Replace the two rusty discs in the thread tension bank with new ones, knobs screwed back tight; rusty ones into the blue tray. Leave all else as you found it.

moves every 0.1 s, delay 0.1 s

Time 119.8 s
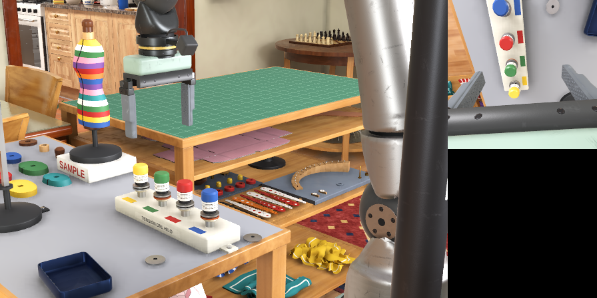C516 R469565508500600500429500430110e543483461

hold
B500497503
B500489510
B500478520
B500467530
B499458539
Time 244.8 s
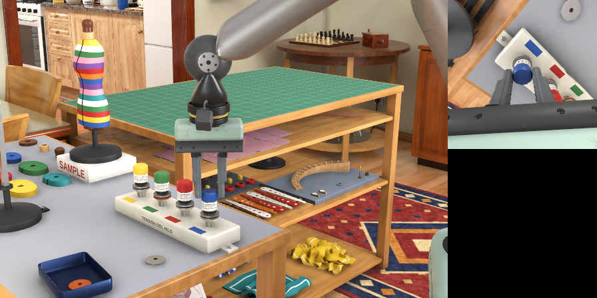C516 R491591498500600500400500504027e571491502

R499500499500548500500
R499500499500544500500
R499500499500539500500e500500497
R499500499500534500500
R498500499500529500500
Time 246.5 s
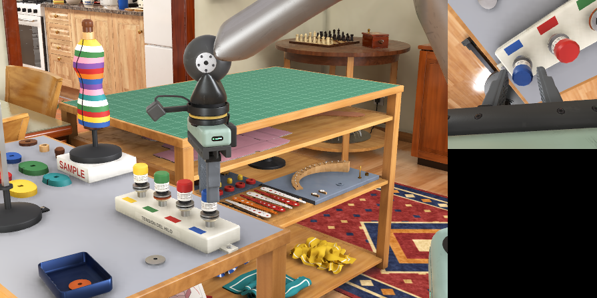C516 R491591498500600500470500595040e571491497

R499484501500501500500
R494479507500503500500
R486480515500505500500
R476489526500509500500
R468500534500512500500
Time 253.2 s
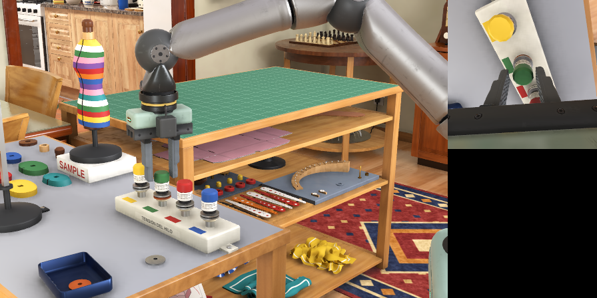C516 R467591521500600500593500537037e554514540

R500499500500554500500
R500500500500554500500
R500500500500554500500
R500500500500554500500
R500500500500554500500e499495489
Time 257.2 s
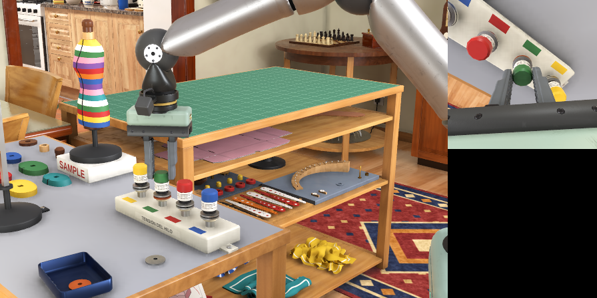C516 R467591521500600500400500497028e553504513

R500501500500446500500
R499501500500445500500
R499501500500445500500
R499501500500446500500
R499501500500446500500
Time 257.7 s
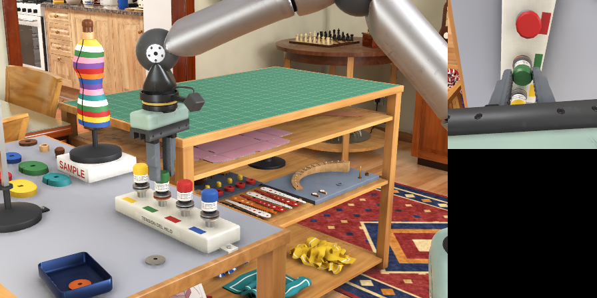C516 R468591521500600500453500412028e554505521

R499501500500446500500
R499501500500446500500e500506516
R499501500500446500500
R499501500500446500500
R499501499500445500500
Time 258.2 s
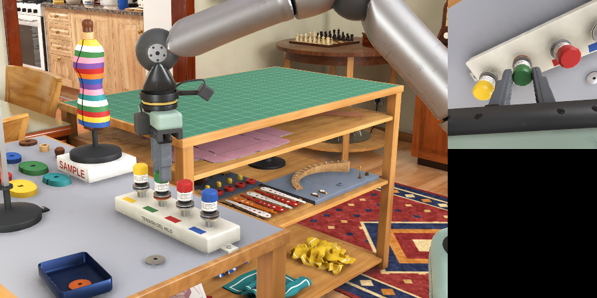C516 R468591522500600500552500415028e554507529

R499501499500445500500
R499501499500446500500
R499501499500446500500e500509516
R499501499500446500500
R500501499499446500500
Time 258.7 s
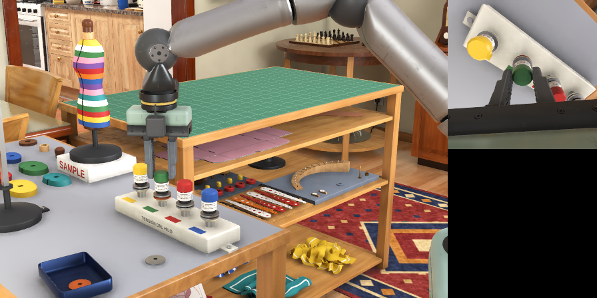C516 R467591522500600500600500503028e554511536

R500501499499446500500
R500501499500446500500
R500501499500445500500
R500501499500445500500e498514516
R500501499500446500500
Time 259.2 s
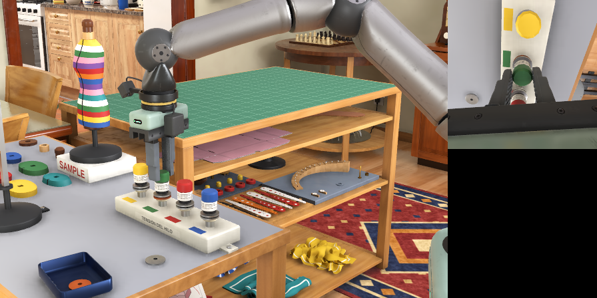C516 R467591522500600500547500588028e554516543

R500501499500459500500
R500501500500481500500
R500501500500495499500
hold
R500501500500500500500
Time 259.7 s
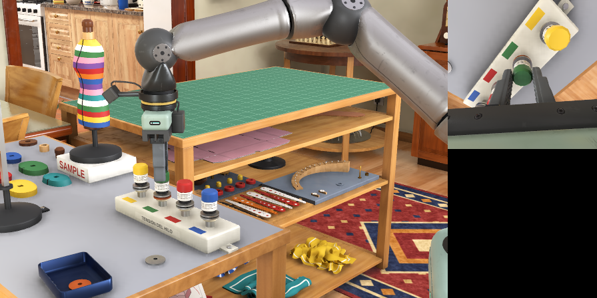C516 R467591521500600500501500600028e553520548

hold
hold
R500501500500500500510
R500501500500500500509
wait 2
R500500500500513500500
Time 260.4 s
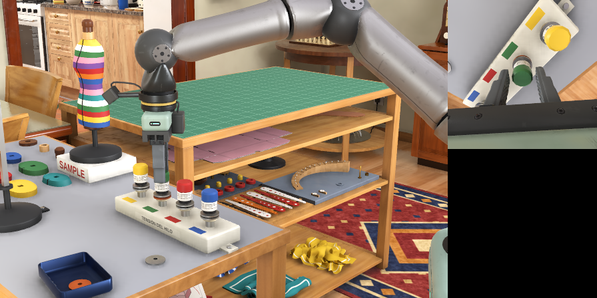C516 R467591522500600500501500600037e553520548

R500500500500535500500
R500500499500549500500
R500500500500554500500
R500500500500554500500e502490489
R500499500500554500500
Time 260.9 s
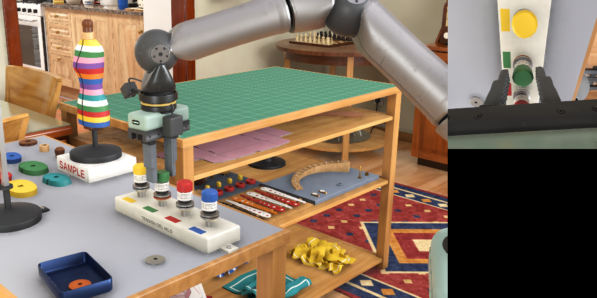C516 R467591521500600500570500571037e553516543

R500500500500554500500
R500500500500554500500
R500500500500554500500
R500500500500554500500e500493487
R500499500500555500500
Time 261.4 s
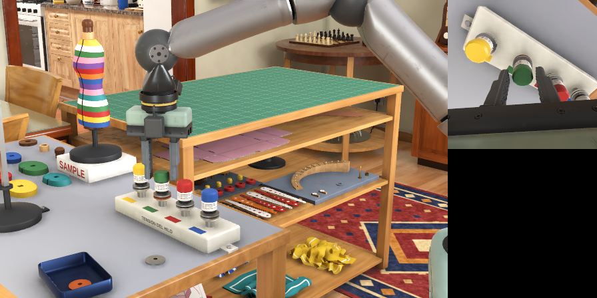C516 R467591521500600500597500475037e554511535

R500500500500554500500
R500500500500554500500
R500500500500554499500
R500499500500554499500e499496489
R500500500500554500500
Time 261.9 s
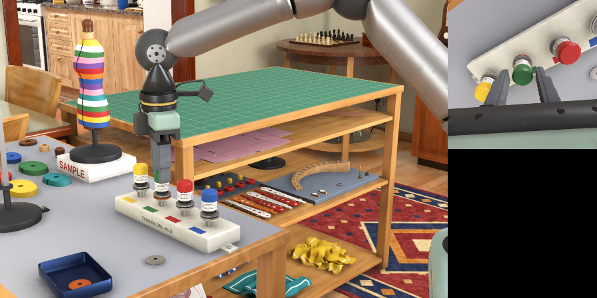C516 R467591521500600500527500404037e554507527

R500501500500554500500
R500500499500554500500
R500500500500554500500
R500500501500554500500
R500500500500554500500
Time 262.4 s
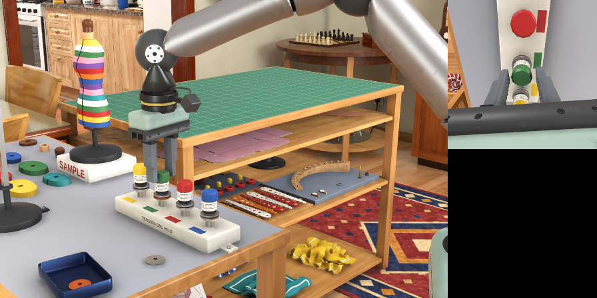C516 R467591521500600500430500428037e554505520

R500499500500555500500e499499490
R500500500500555500500
R500500500500554500500
R500500499500553500500
R500500500500554500500
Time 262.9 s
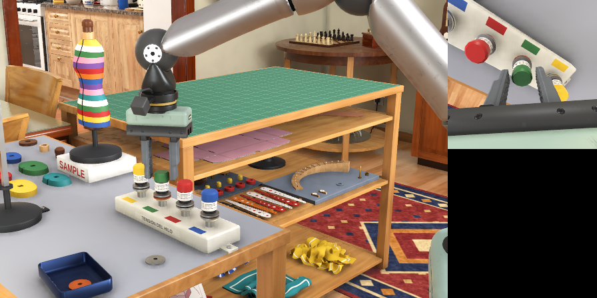C516 R467591521500600500403500525037e553504513

R500500500500554500500
R500500500500554500500
R500501500500554500500
R500500500500554500500
R500500500500542500500e499500493
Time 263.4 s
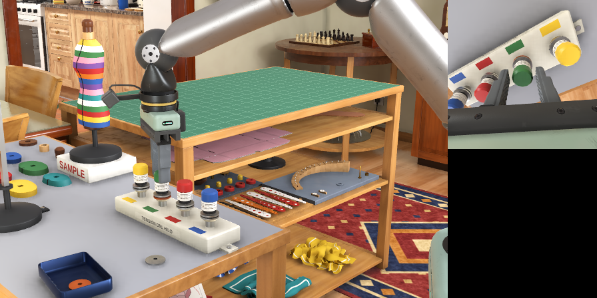C516 R467591521500600500473500596037e552504506

R500500500500520500500
hold
hold
R500500500500499500463
hold
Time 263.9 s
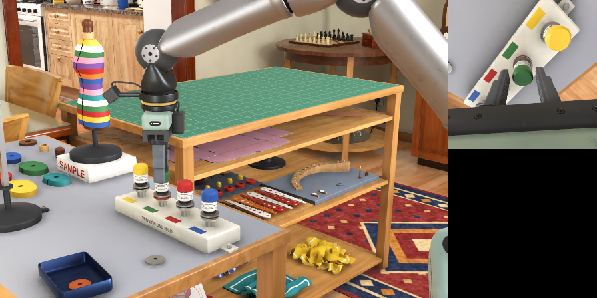C516 R467591521500600500501500600037e552504504

hold
hold
R500500500500488500500
R500500500500465500500
R500500500500450500500
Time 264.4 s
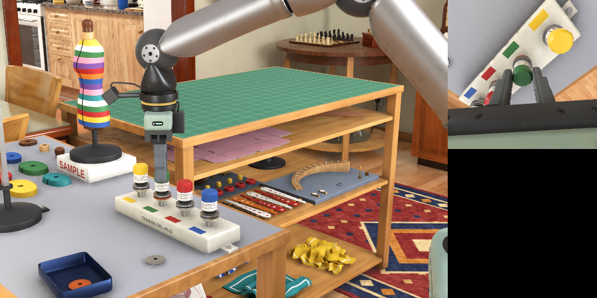C516 R467591521500600500485500599028e552504505

R500500500500447500500
R500500500500446500500
R500500500500446500500
R500500500500446500500
R500500500500446500500e502501515
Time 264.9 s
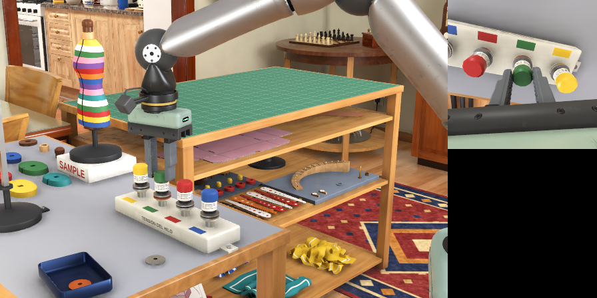C516 R467591521500600500408500538028e553504511

R500500500500445500500
R500500500500445500500
R500500500500446500500
R499500500500446500500
R499500500500446500500
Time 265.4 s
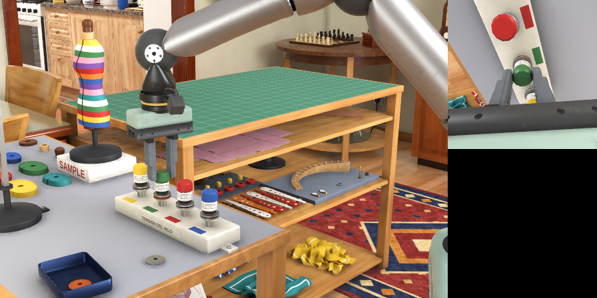C516 R468591521500600500421500439028e553504518

R499500500500446500500
R499501500500446500500e501505516
R499501500500445500500
R499501500500446500500
R499501500500446500500
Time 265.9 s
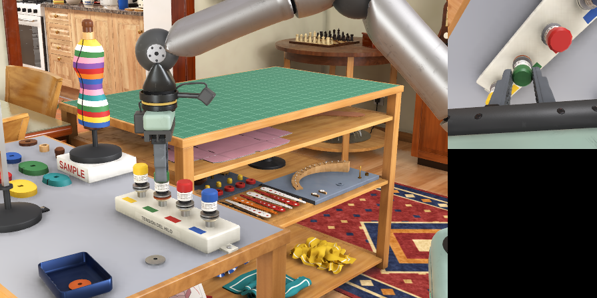C516 R468591522500600500514500401028e554506526

R499501500500446500500
R499501499500446500500
R499501499500445500500e500508516
R499501499500445500500
R499501499499446500500
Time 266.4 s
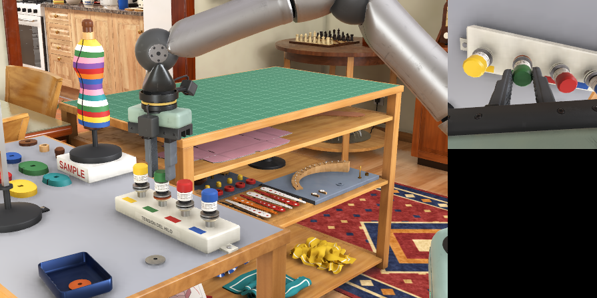C516 R467591522500600500593500462028e554509533

R499501499499446500500
R500501499500445500500
R500501499500446500500
R500501499500446500500e498512516
R500501499500446500500
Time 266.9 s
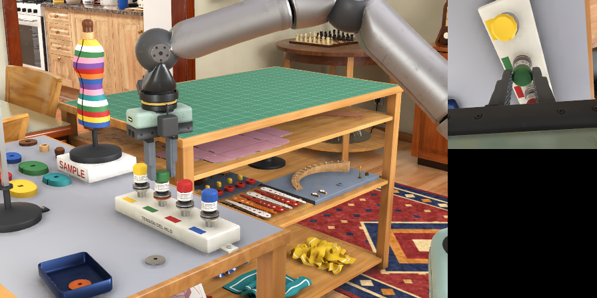C516 R467591522500600500579500561028e554514540

R500501499500446499500
R500501499500446499500
R500501499500458500500
R500501500500480500500
hold
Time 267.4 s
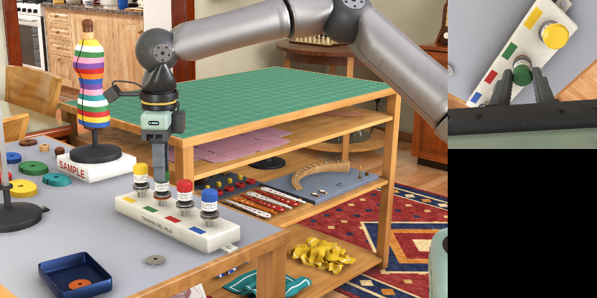C516 R467591521500600500502500600028e553520547

hold
R500501500500500500510
R500501500500500500509
hold
hold
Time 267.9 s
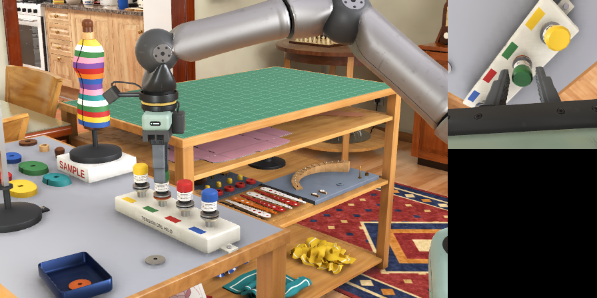C516 R467591522500600500501500600037e553520548

R500500500500504500500
R500500500500523500500
R500500499500544500500e500493492
R500499499500553500500
R500500501500554500500
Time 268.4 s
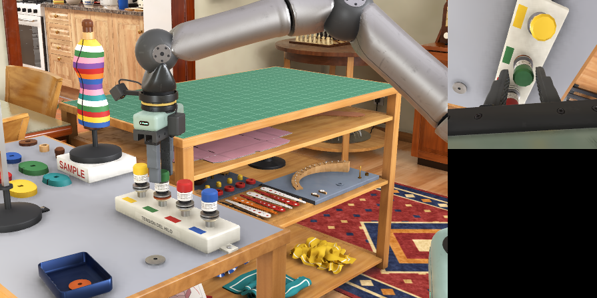C516 R467591521500600500545500589037e553518546

R500500500500554500500
R500500500500554500500
R500499500500554500500
R500500500500554500500
R500500500500554500500e500493488
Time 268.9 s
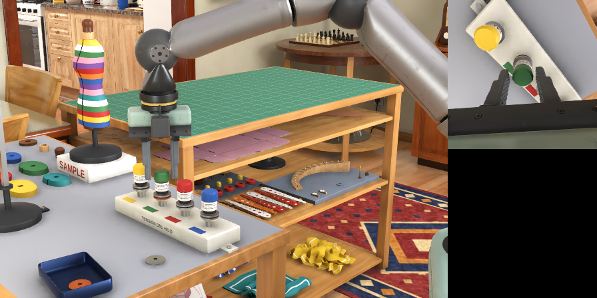C516 R467591521500600500600500506037e554512538

R500500500500554500500
R500500500500555500500
R500500499500554500500
R500500500500554500500
R500500500500554500500
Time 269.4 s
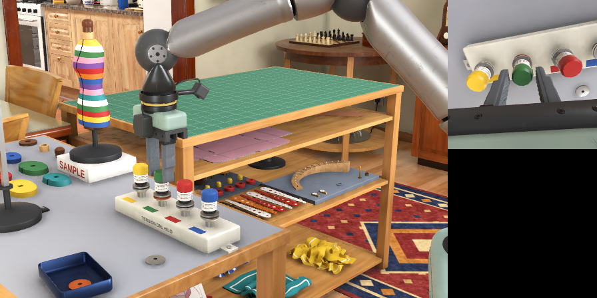C516 R467591521500600500555500417037e554508530

R500499500500554500500
R501500500500554500500e499497490
R500500500500554500500
R500500500500554500500
R500500500500554500500
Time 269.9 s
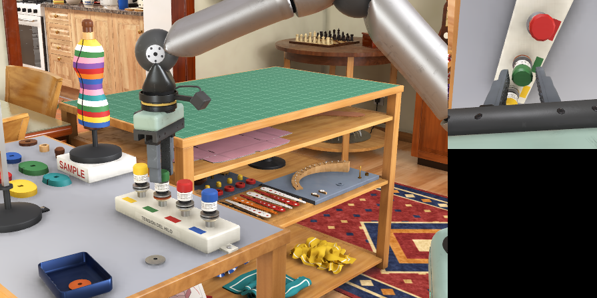C516 R467591521500600500456500410037e554506523

R500500500500555500500
R500500500500554500500
R500500500500554500500
R500500500500554500500
R500500500500554500500
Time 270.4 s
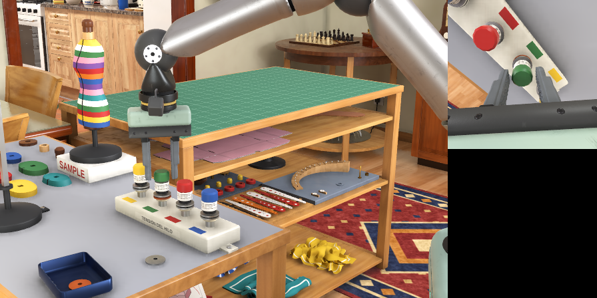C516 R467591521500600500400500494037e553504515

R500500500500554500500e499499491
R500500500500554500500
R500500500500554500500
R500500499501554500500
R500500500501554500500
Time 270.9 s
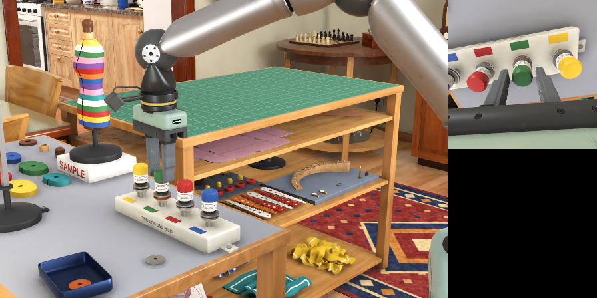C516 R467591521500600500445500583037e552504509

R500500500500550500500
R500500500500531500500
R500500500500511500500
hold
R500500500500499500463
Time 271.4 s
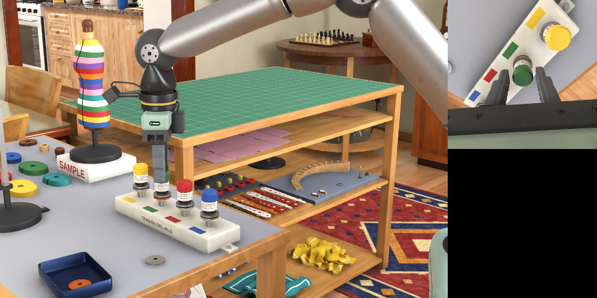C516 R467591521500600500501500600037e551504504

hold
hold
hold
R500500500500496500500
R500500500500477500500
R500500500500456500500
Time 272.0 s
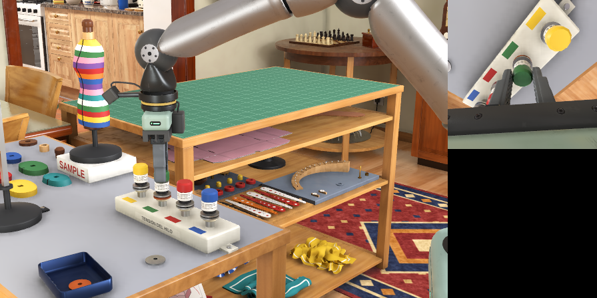C516 R467591521500600500498500600028e551504504

R500500500500447500500e503499515
R500500500500446500500
R500500500500446500500
R500500500500446500500
R500500500500446500500
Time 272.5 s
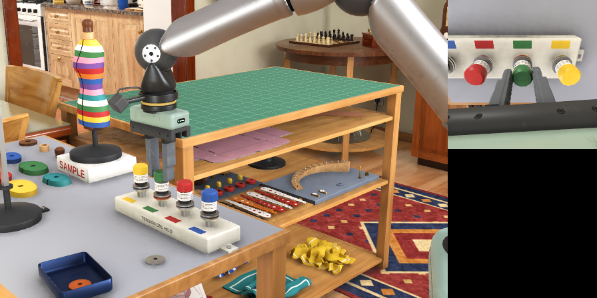C516 R467591521500600500417500556028e552504510

R500500500500446500500
R500500500500446500500
R500501500500446500500
R499501500499446500500e502503516
R499501500499446500500
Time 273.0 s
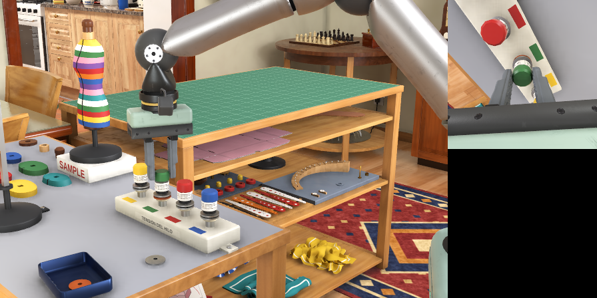C516 R467591521500600500410500457028e553504517

R499501500500445500500
R499501500500445500500
R499501500500446500500
R499501500500446500500
R499501500500446500500e501506517
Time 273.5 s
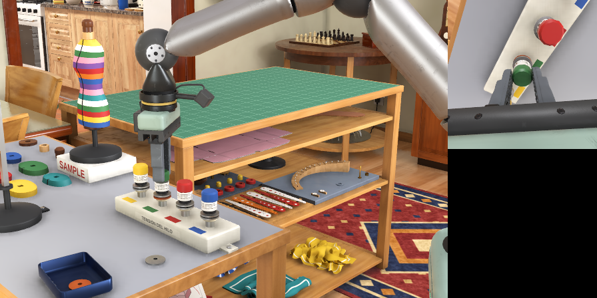C516 R468591521500600500493500400028e554506524

R499501500500446500500
R499501500499446500500
R499501499500446500500
R499501499500446500500
R499501499499446500500
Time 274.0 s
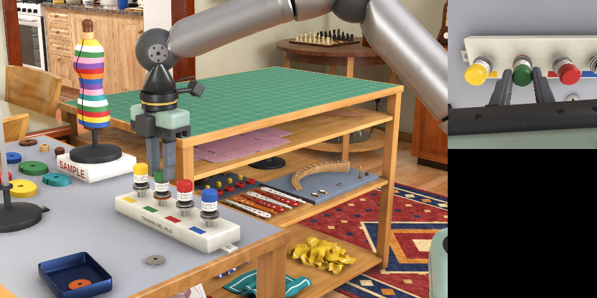C516 R467591522500600501583500444028e554509532

R499501499499445500500
R500501499500446500500e499511517
R500501499500446500500
R500501499499446499500
R500501499500445499500
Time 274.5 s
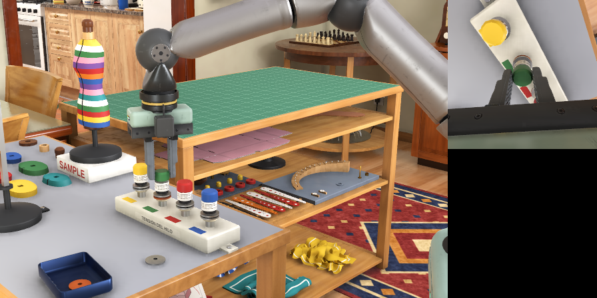C516 R467591522500600500590500543028e554514540

R500501499500445500500
R500501499500446500500
R500501500500448500500
R500501500500461500500e498511511
R500500500500474500500
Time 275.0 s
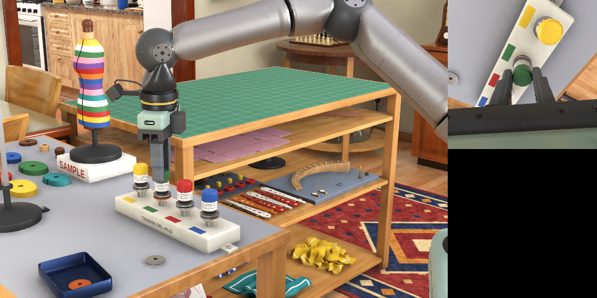C516 R467591521500600500509500600028e553519547

R500499500500480500500
R500497500500483500500e498509508
R500498500500490500500
hold
R500500499500499500500
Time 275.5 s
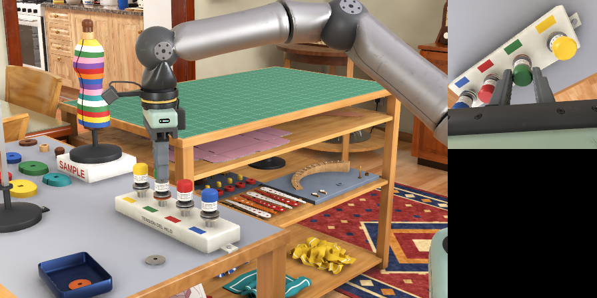C516 R467590522500600500472500596028e553523551

R500500500
hold
R500499500
R500497500
R499494499500501500500e498502500
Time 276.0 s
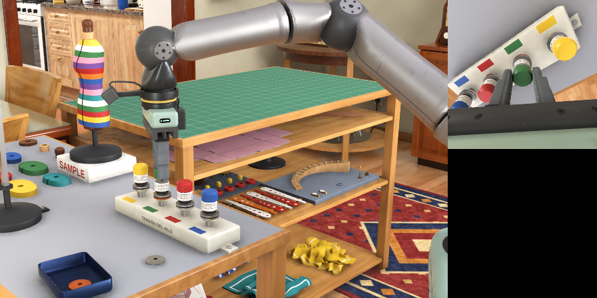C516 R467590522500600500471500596028e553523551

R494494495500505500500
R488498490500511500500
R480508482500519500500
R471518476500527500500
R466524471500531500500
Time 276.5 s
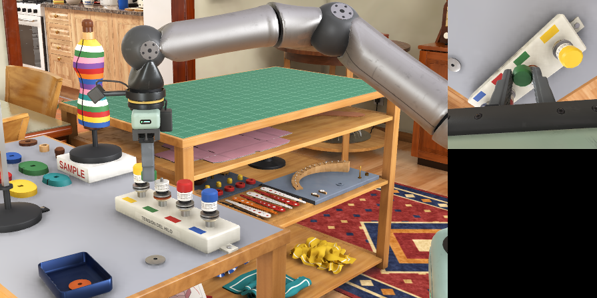C516 R460590515500600500494500600028e548525546

R464525469500533500500
R464525470501533500500
R467525472501531501500
R475524478500524501500
R483522486500515501500
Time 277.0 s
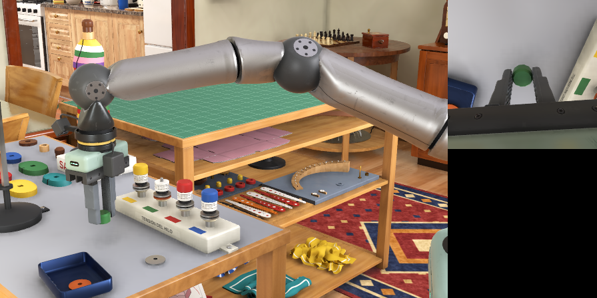C516 R442604499501600500551500586028e530539526

R491518493500507501500
R498512498
R500506501
R500502501500500500500
hold
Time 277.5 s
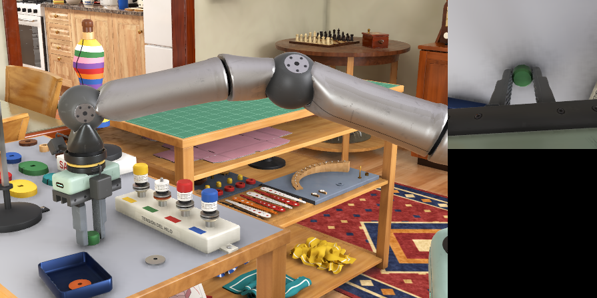C516 R439611496500600500560500580028e526545521

hold
hold
hold
R500501500
R500502500
hold
hold
R500500500
hold
hold
hold
R500500500500500500512
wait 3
R500497500
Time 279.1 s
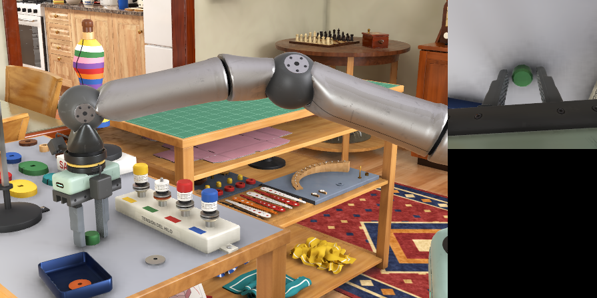C516 R439611496500600500560500580040e526545521

R500489500
R502481502500502500500
R507478506500507500500
R515477513500514500500
R525478521500523500500
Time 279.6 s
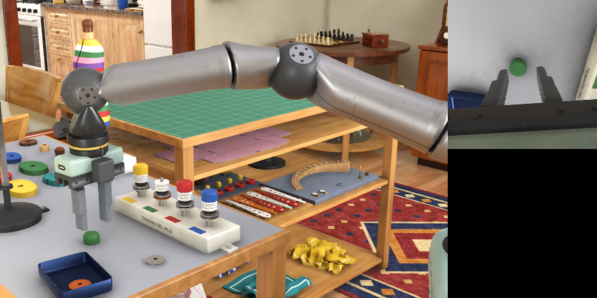C516 R441603498500600500566500575040e528541521

R532477527500530500500
R535476530500533500500
R536476530500533499500
R534478529499530499500e533470518
R529485525499526499500e529477514
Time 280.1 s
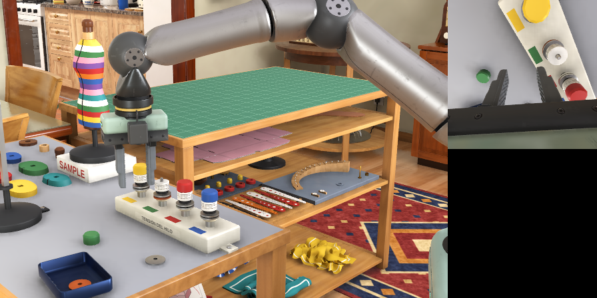C516 R459590514500600500596500527040e544520534

R522499519500520499500e520485509
R514512511500513500500
R506522505500506500500
R501521501
R499513500
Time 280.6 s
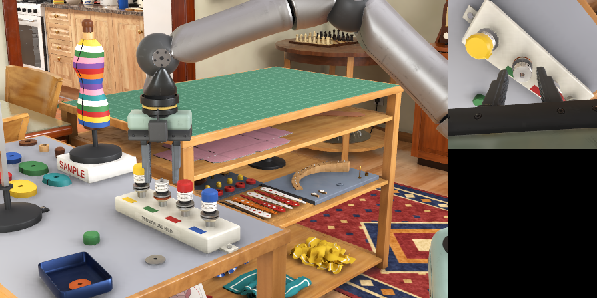C516 R467594521500600500600500500040e554513540

R500504501500500500460
hold
hold
hold
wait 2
R500495500
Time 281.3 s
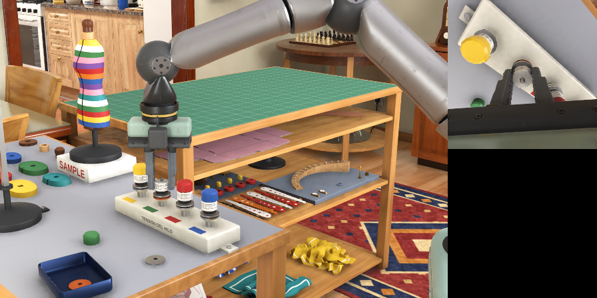C516 R467596522500600500600500500026e553514540

R500489500
R500484500
R500482499
R498487494
R496495487
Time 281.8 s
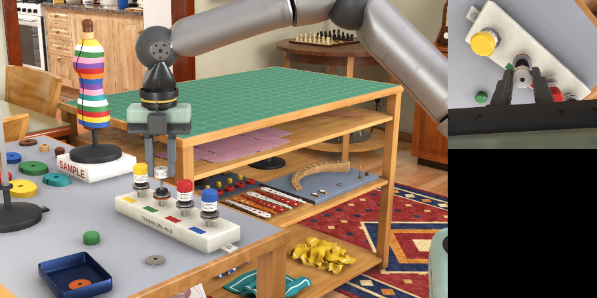C516 R467589521500600500600500500026e554512539

R493507479
R491517471
R489524465
R488526462
R488526462
